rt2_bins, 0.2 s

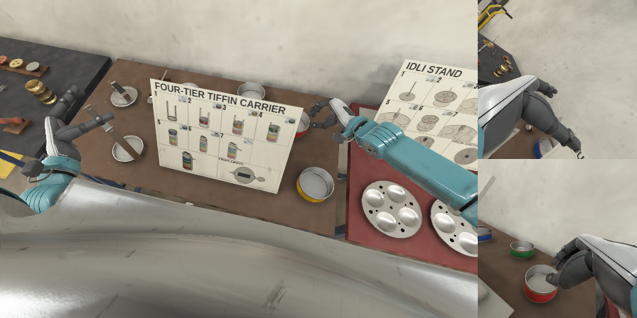R 546 -121 139, 18 54 -82, 95 14 29, 18, tips 15 30 124, 21 63 125, 4 63 126. L 323 412 316, 91 -41 8, -41 -91 -2, 96, tips 15 12 123, 21 -106 124, 4 -106 125. Base. Camera 89 14 690, 43 10 -90, 23 -97 0

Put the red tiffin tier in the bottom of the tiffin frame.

0 131 135 104 105 122 138 206 128 128 128 128 128 128 128 128 128 128 128 128 128 128 128 0 128 128 128 128 128 128 128 128 128 128 128 128
